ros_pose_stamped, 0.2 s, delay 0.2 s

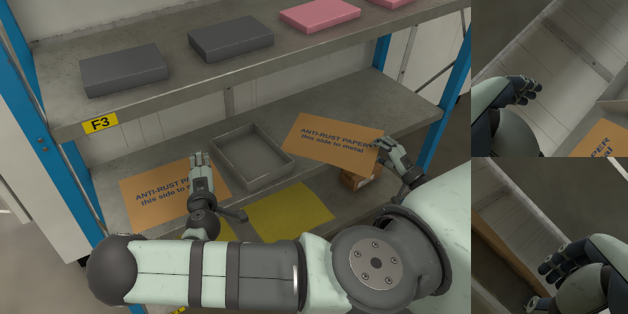R 495 -280 551, 94 15 -31, 30 5 95, 26, tips 13 19 104, 18 58 105, 3 58 105, -10 59 102. L 538 243 665, 62 -25 -75, -71 23 -67, 81, tips 13 24 95, 18 -103 96, 3 -103 97, -11 -104 93. Camera -69 429 1336, 66 -29 -69, -45 -89 -6
right_pose: {position: {x: 0.4948, y: -0.2804, z: 0.5507}, orientation: {x: 0.525, y: 0.614, z: 0.448, w: 0.383}}
right_gripper: {position: 0.0261}
right_thumb: {thumb_x: 0.0128, thumb_y: 0.0189, thumb_z: 0.1045}
right_index: {index_x: 0.0178, index_y: 0.0576, index_z: 0.1052}
right_middle: {middle_x: 0.0029, middle_y: 0.0576, middle_z: 0.1052}
right_ring: {ring_x: -0.0104, ring_y: 0.0585, ring_z: 0.1019}
left_pose: {position: {x: 0.5381, y: 0.2427, z: 0.6650}, orientation: {x: -0.543, y: 0.760, z: -0.302, w: 0.190}}
left_gripper: {position: 0.0806}
left_thumb: {thumb_x: 0.0125, thumb_y: 0.0242, thumb_z: 0.0952}
left_index: {index_x: 0.0176, index_y: -0.1025, index_z: 0.0960}
left_middle: {middle_x: 0.0032, middle_y: -0.1034, middle_z: 0.0968}
left_ring: {ring_x: -0.0106, ring_y: -0.1040, ring_z: 0.0934}

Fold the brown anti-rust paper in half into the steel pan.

right_pose: {position: {x: 0.4924, y: -0.2796, z: 0.5509}, orientation: {x: 0.528, y: 0.612, z: 0.446, w: 0.385}}
right_gripper: {position: 0.0228}
right_thumb: {thumb_x: 0.0128, thumb_y: 0.0208, thumb_z: 0.1042}
right_index: {index_x: 0.0178, index_y: 0.0556, index_z: 0.1054}
right_middle: {middle_x: 0.0030, middle_y: 0.0560, middle_z: 0.1051}
right_ring: {ring_x: -0.0104, ring_y: 0.0575, ring_z: 0.1019}
left_pose: {position: {x: 0.5382, y: 0.2426, z: 0.6650}, orientation: {x: -0.543, y: 0.760, z: -0.302, w: 0.190}}
left_thumb: {thumb_x: 0.0126, thumb_y: 0.0244, thumb_z: 0.0950}
left_index: {index_x: 0.0175, index_y: -0.1027, index_z: 0.0959}
left_middle: {middle_x: 0.0033, middle_y: -0.1036, middle_z: 0.0968}
